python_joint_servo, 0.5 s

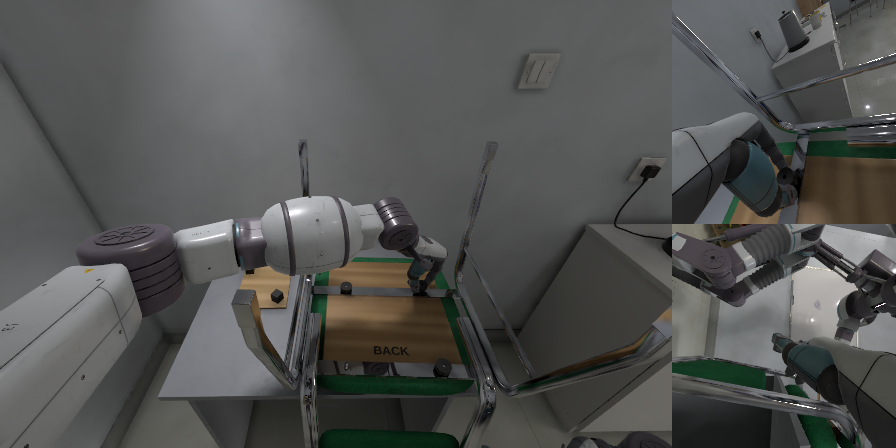R joints 10 22 23 97 111 -100 -154, 441 -319 697, 62 69 -37, -61 72 33, 0, tips 83 118 98, 33 101 130, 7 105 137. L joints 102 15 -88 87 63 -51 21, 736 -223 850, 0 -1 -100, -55 84 -1, 12, tips 22 -35 153, 24 -79 155, 9 -56 79. Torso joints 430. Base. Head 0 35. Camera 226 0 1400, 81 0 -58, 0 -100 0
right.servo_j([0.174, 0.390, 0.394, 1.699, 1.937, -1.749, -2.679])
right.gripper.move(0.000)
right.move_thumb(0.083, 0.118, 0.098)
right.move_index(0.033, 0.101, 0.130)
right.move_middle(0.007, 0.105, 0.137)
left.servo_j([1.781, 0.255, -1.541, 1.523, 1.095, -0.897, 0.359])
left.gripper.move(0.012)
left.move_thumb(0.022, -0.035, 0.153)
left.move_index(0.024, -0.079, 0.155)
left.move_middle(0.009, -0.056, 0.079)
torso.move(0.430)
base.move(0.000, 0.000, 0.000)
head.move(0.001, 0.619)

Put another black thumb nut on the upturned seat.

right.move_thumb(0.084, 0.118, 0.099)
left.servo_j([1.780, 0.249, -1.540, 1.520, 1.092, -0.899, 0.361])
left.gripper.move(0.000)
left.move_thumb(0.024, -0.053, 0.148)
left.move_index(0.026, -0.062, 0.150)
left.move_middle(0.009, -0.055, 0.080)
